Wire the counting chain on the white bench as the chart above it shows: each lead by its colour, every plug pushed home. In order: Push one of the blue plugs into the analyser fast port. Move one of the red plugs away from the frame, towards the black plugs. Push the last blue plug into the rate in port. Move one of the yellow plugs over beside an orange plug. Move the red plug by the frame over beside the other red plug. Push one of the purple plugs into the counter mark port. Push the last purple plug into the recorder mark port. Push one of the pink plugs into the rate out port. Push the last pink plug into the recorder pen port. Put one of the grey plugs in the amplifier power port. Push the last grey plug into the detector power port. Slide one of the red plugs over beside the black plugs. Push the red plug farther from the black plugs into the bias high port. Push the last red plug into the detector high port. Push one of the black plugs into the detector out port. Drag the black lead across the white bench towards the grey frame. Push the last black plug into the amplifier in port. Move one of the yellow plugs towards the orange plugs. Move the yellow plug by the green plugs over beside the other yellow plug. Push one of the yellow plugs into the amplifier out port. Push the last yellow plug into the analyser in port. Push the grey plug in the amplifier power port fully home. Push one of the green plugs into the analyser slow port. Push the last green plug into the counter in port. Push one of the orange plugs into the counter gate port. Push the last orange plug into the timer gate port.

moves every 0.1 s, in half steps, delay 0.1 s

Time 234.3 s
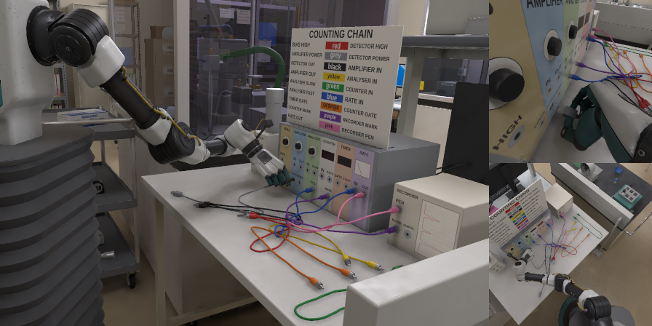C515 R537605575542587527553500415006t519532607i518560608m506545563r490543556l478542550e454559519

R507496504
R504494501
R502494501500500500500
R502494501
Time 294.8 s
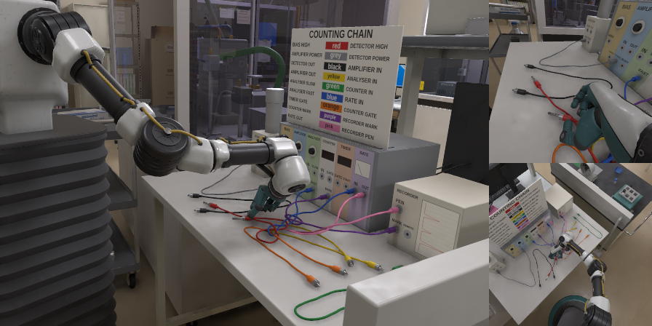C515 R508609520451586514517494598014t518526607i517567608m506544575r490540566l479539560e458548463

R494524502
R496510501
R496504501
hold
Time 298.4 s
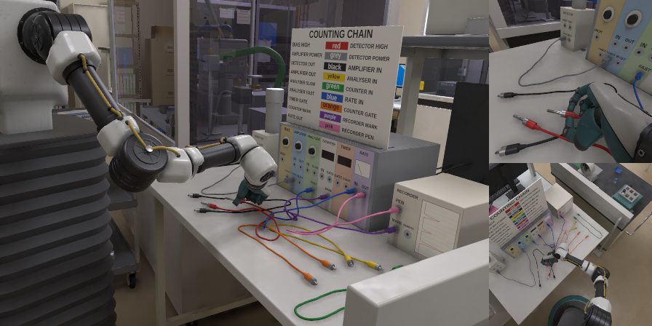C515 R500608542456585528554500584002t517534607i519556609m506545563r490543555l478542551e447556459

R487484577500532500500i504483488
R487482577502530499500t502517490
R488482574502530499500
R488482572500528500500t502515491i504484489
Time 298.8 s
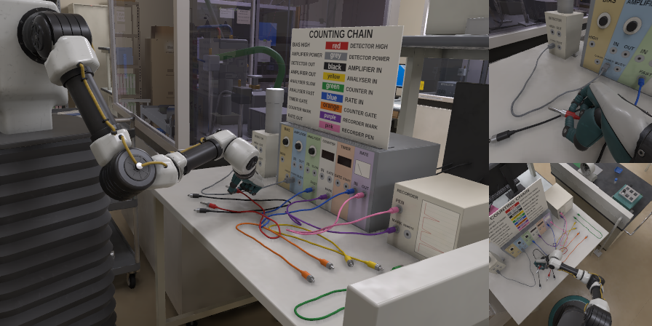C515 R498605557462585537570500571002t517534607i518556609m506545563r490543555l478542551e439565468

R489482570500524500500t502517490i504483488
R492482567499520498500
R493482562499518498500t501515491i503484489
R495482560500514500500t501517491i504483488
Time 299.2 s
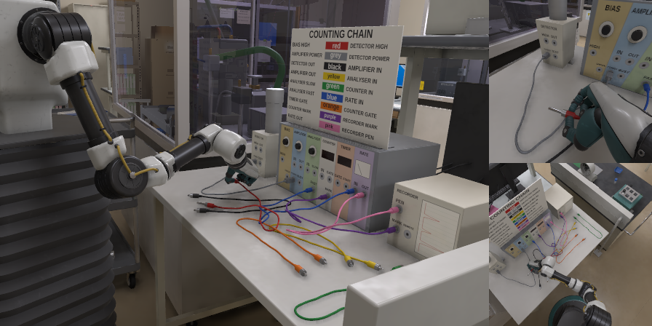C515 R497602572469585543581500558002t517534607i518556609m506545563r490543555l478542551e431572484

R494484558500512500500t501514492i503485490
R493484556499512498500t500510495i501489493m500501499
R492484552499512498500t500508496i502490494
R493484546500510500500
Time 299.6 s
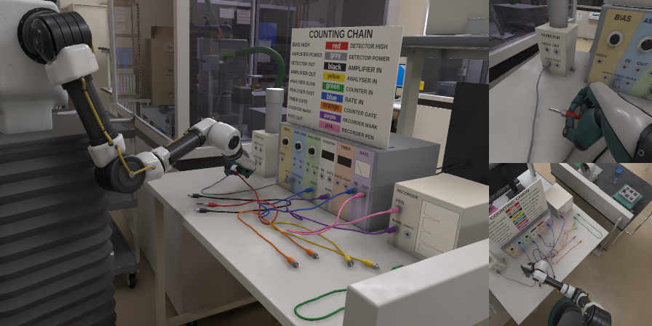C515 R496599583473585546586500551002t516534607i518556609m506545562r490543555l478542551e426574498

R496486537500508500500
R497490524500506500500m500499501
R496494514
R497496505
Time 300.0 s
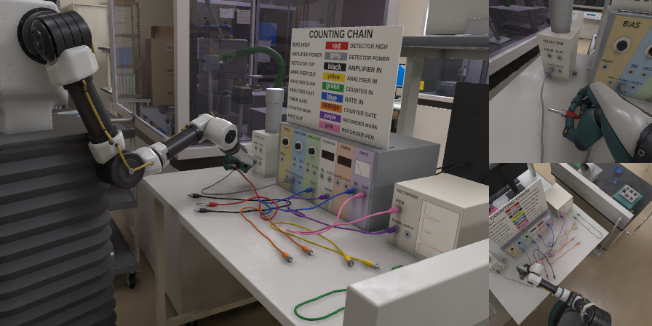C515 R496598590475585547589500546002t516534607i519556609m506545562r490543555l478542551e423574508

hold
Rt500509495i502489493
hold
hold
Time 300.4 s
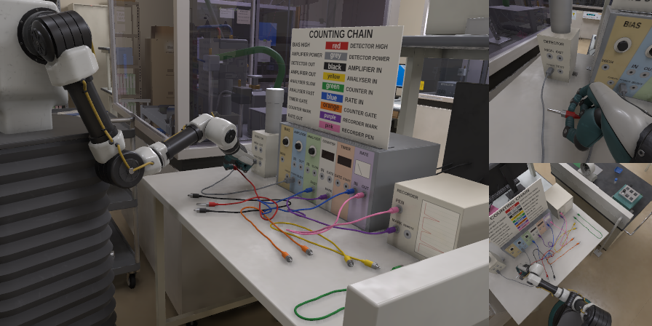C515 R496597590475585547589500546002t516534607i521556609m506545563r490543555l478542551e423574508

hold
Rt501508496i498492495
hold
Ri499491494
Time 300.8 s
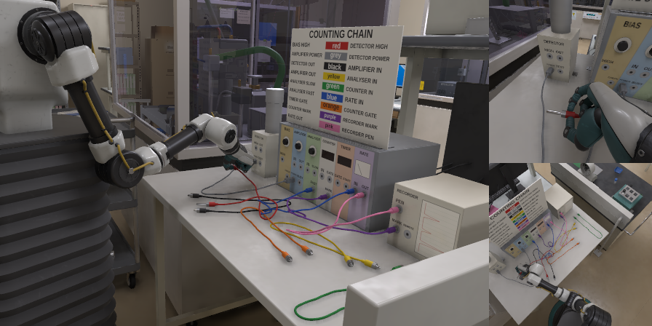C515 R496597590475585547589500546002t515534607i521556609m506545563r490543555l478542551e423574508

hold
hold
hold
hold
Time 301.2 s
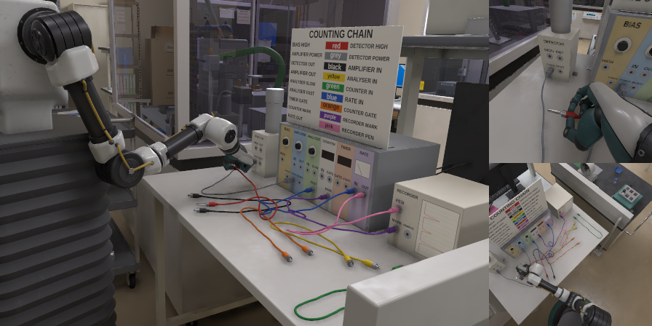C515 R496597590475585547589500546002t515534607i520556609m506545563r490543555l478542551e423574508

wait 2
R500494500499506502500
R504492501499512504500
R509488502498522509500t500507497i500491495
R513486500500532513500
R516482499499542517500i501491494
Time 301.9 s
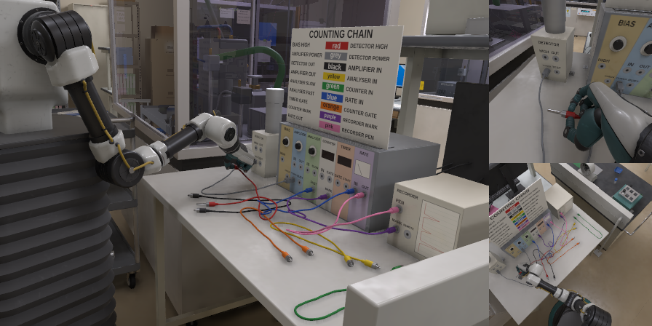C515 R497597590476584549592504539002t515534607i519556609m506545563r490543555l478542551e423573510

R518480497499550519500
R520478496501554518500t501508496i502490493
R519478492503554518500t501509496i502489493
R519478492503554518500t502510495i503488492
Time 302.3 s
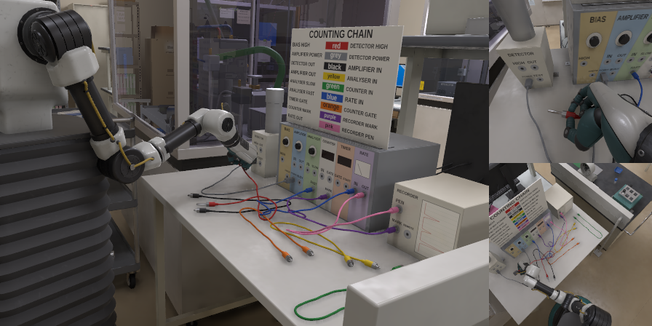C515 R501593590483581556599516507002t514534607i518556609m506545563r490543555l478542551e422572515

R519478494503554516500t502511494i503487491
R520478496503554516500t502513493i503486490
R520478498504554513500i504485490
R522480498504554513500
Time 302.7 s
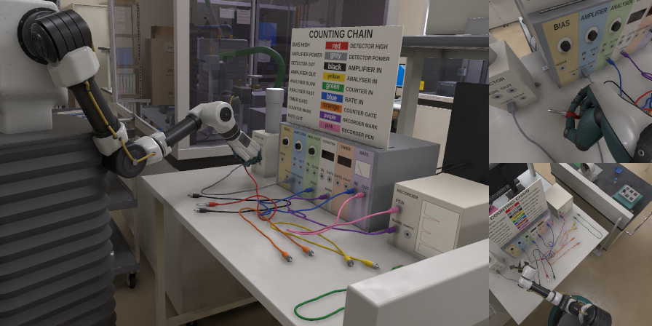C515 R506589589496578562591528471002t515534607i518556609m506545563r490543555l478542551e422570522

R524484497503554512500
R529490498503556512500t501509495i503488492
R532498497503554512500t501508496i502490493
R532506497505550509500t501507497i502491494
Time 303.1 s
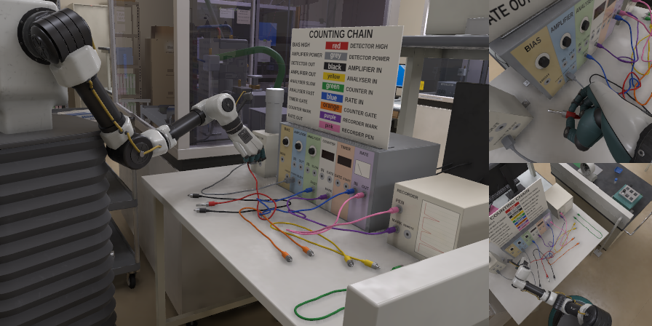C515 R513587588513577563571537440002t515534607i518556609m506545563r490543555l478542551e425566529

R532510495502542508500t502506497i502492495
R524510495502532506500
R515506496501520502500
R504502499500510500500t501506497
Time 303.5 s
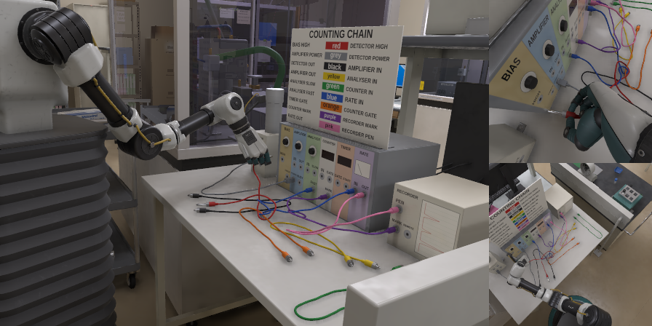C515 R520589587527577558548542423002t515534607i519556609m506545563r490543555l478542551e431561533

hold
hold
hold
hold
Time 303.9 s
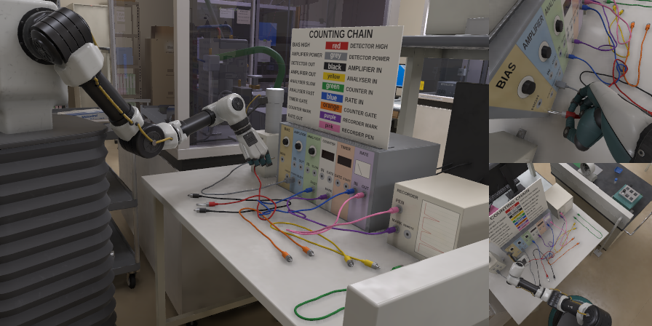C515 R521590587529577557544542421002t515534607i519556609m506545563r490543555l478542551e432560534

hold
hold
R500498500501502502500
R511502501498506507500
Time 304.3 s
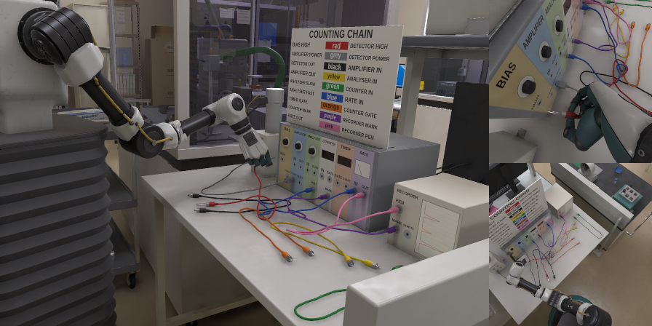C515 R521590587529577557544542421002t515534607i519556609m506545563r490543555l478542551e432560534

R522506504495510510500
R523504508496510507500
R517500508
R510496505t501507497i501491494
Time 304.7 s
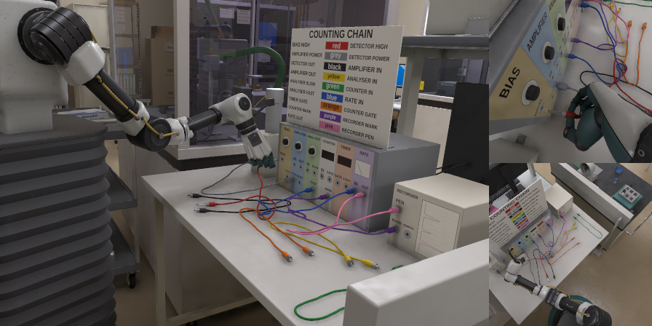C515 R524592588528580554538542418002t515534607i519557609m506545563r490543555l478542551e437555537

R506494505
R503494503
R503496503t501506497i502492495
R503494503
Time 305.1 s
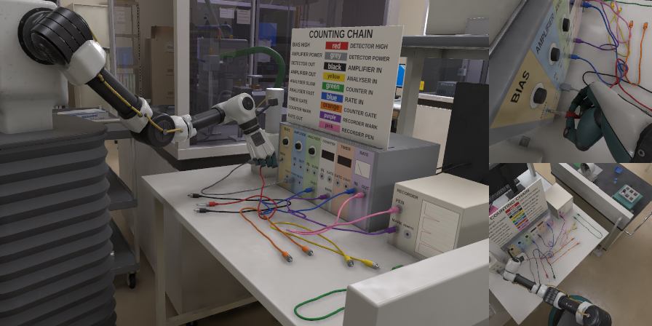C515 R527591589528579554537542417002t515534607i518557609m506545563r490543555l478542551e438553538

R502488508
R503484510t502507497i502490494
R503486510t504509495i501490494
Rt503510495i501489494
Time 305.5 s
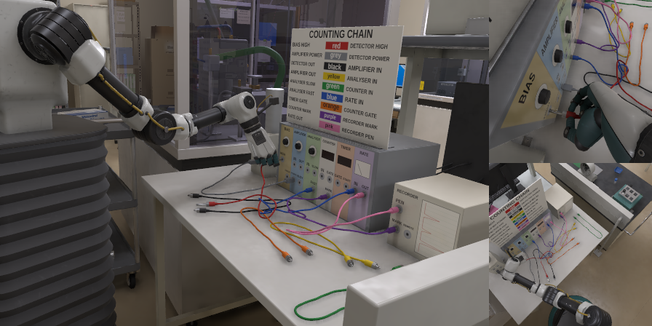C515 R528590590528580554537542417002t515534607i520557609m506545563r490543555l478542551e439552539

Rt503511494i501488493
hold
R498494501t502507497i501492495
hold
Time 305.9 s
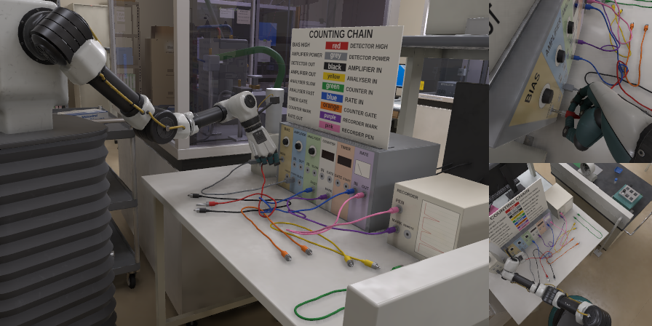C515 R528590591528580553537542417002t517534606i519557609m506545563r490543555l478542551e440551539

hold
hold
R501496502t502509496i502490494r499500500
R503496503t502511495i502488493
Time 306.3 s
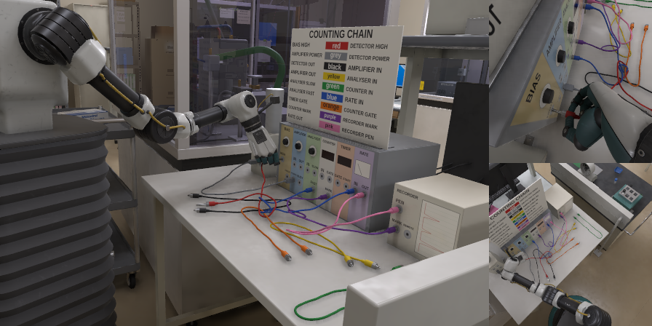C515 R528590591528580554537542417002t517534607i519557609m506545563r490543555l478542551e440551539

R506496505
R506494507t502513493i501486491
R509494508t502515492i501484490
R509494510t503517490i502482488
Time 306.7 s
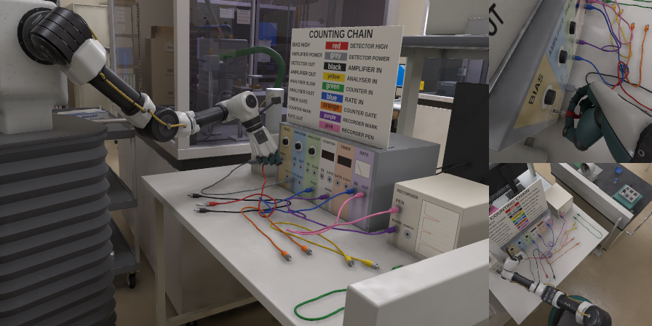C515 R529590591528580553537542417002t517534607i520557609m506545563r489543556l478542551e441550540

R511494509t504519489i504481486
R509494508t505521487i505479484
R509494508t505522487i505478484
R510494507
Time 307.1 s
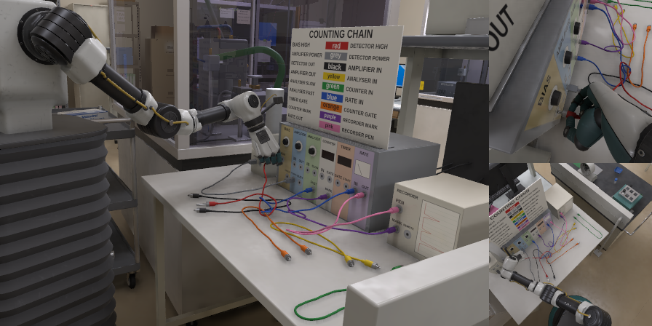C515 R531590592528580553537542417001t515534606i518557609m506545563r489543556l478542551e442548541

R513494509
R514494511
R516494512
R515494510
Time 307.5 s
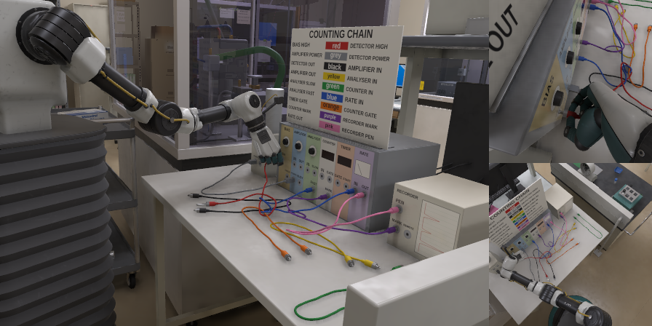C515 R532590593528580553537542417001t515535606i518557610m506545563r489543556l478542551e443546542

R510494507
hold
hold
hold
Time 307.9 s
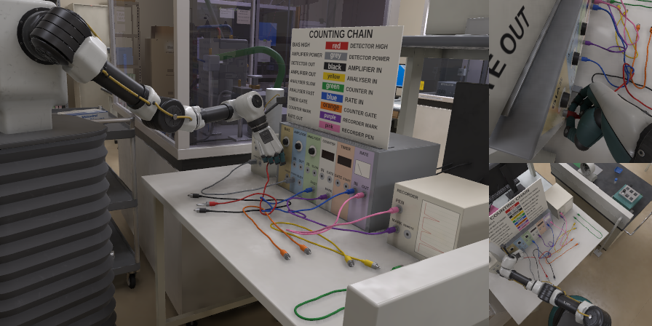C515 R533590594528580553537542417001t515535606i518557610m506545563r489543556l478542551e445544542

hold
hold
hold
R498496501
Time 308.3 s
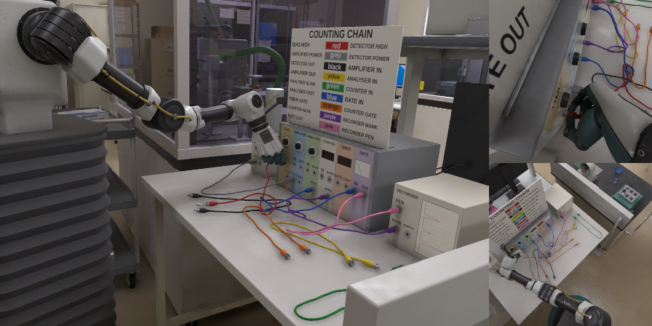C515 R533590594528580553537542417001t515535606i518557610m506545563r489543556l478542551e445544542

R496496499500500500500t505516491i504482488
R495496497t501506497i501493496
Rt500499500i500501500
Rt499497500i499503500
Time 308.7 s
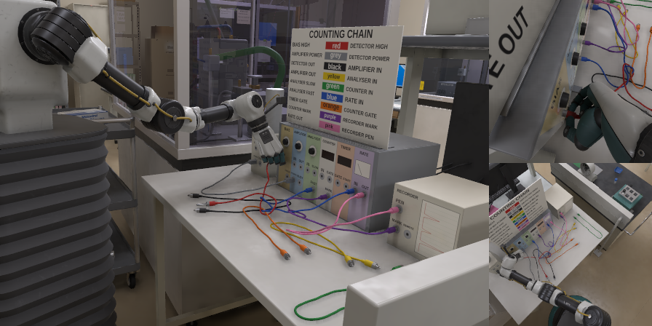C515 R533590593528580553537542417001t516534606i518557610m506545563r489543556l478542551e444545542

Rt499495500i499505500
Rt500491500i499510498m500499505r500499504l500498504
Rt502495500i500508498m500498507r500499503l500499503
Rt502499500i500504499m500499508r500498506l501498506
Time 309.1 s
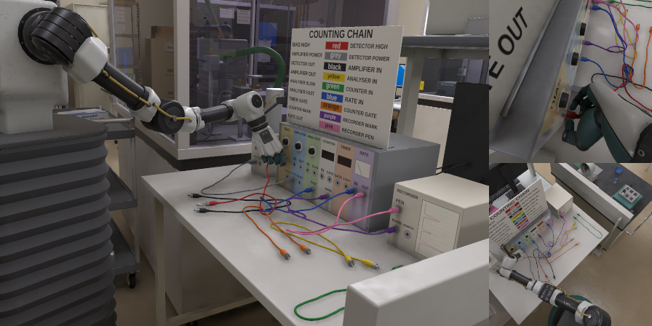C515 R533590593528580553537542417012t515527606i517565609m506544565r490542558l478541553e444545542

Rm500500506l501500503
Rt501501500i500499500m500501504l500500503
Ri500499500r500500502l500500502
Rm500500501r500500502
